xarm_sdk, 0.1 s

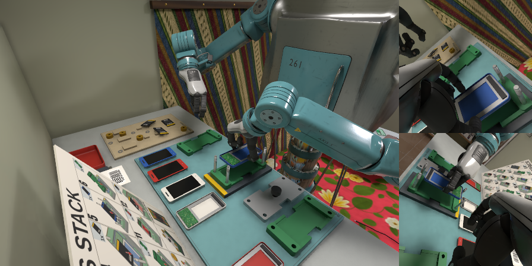R 414 -168 151, 0 0 -100, 34 94 0, 26, tips 16 18 107, 16 75 108, 6 44 75. L 384 3 90, -11 1 -99, 1 100 1, 31, tips 16 -15 113, 16 -78 114, 6 -45 63. Base. Camera 752 323 443, -49 -70 -52, -82 57 0
right.set_servo_cartesian([414.0, -168.1, 151.3, 179.9, 0.2, 160.0])
right.set_gripper_position(229)
right.move_thumb(16.0, 18.4, 106.5)
right.move_index(16.3, 74.6, 107.5)
right.move_middle(6.3, 43.9, 74.6)
left.set_servo_cartesian([383.8, 2.6, 90.3, 179.7, -6.1, 179.4])
left.set_gripper_position(279)
left.move_thumb(15.9, -14.9, 113.0)
left.move_index(16.4, -77.9, 114.3)
left.move_middle(6.3, -44.8, 63.5)
base.move(0.0, 0.0, 0.0)

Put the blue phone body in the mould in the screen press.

right.set_servo_cartesian([413.8, -167.8, 151.1, 180.0, 0.3, 160.0])
right.set_gripper_position(235)
right.move_thumb(16.0, 18.3, 106.5)
right.move_index(16.2, 74.5, 107.5)
right.move_middle(6.3, 43.9, 74.7)
left.set_servo_cartesian([383.1, 2.2, 59.4, 180.3, -6.4, 179.4])
left.set_gripper_position(144)
left.move_thumb(16.5, -30.2, 109.9)
left.move_index(18.0, -63.5, 109.6)
left.move_middle(6.3, -44.8, 63.7)
